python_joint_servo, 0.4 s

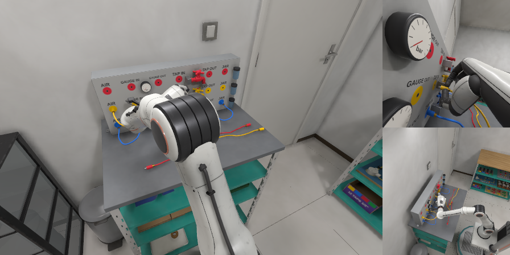R joints -10 27 98 -123 94 117, 745 -151 139, 49 -64 -60, -2 -69 72, 0, tips 26 51 154, 26 79 157, 9 64 89, -15 61 79, -32 59 72. Torso joints 357. Base. Head -23 38. Camera 21 122 586, 72 -31 -62, -40 -92 0
arm.servo_j([-0.177, 0.463, 1.717, -2.152, 1.648, 2.049])
arm.gripper.move(0.000)
arm.move_thumb(0.026, 0.051, 0.154)
arm.move_index(0.026, 0.079, 0.157)
arm.move_middle(0.009, 0.064, 0.089)
arm.move_ring(-0.015, 0.061, 0.079)
arm.move_little(-0.032, 0.059, 0.072)
torso.move(0.357)
base.move(0.000, 0.000, 0.000)
head.move(-0.409, 0.672)

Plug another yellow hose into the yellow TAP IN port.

arm.servo_j([-0.175, 0.461, 1.721, -2.152, 1.646, 2.050])
arm.move_thumb(0.027, 0.056, 0.151)
arm.move_index(0.027, 0.073, 0.155)
arm.move_ring(-0.015, 0.062, 0.079)
arm.move_little(-0.031, 0.059, 0.072)
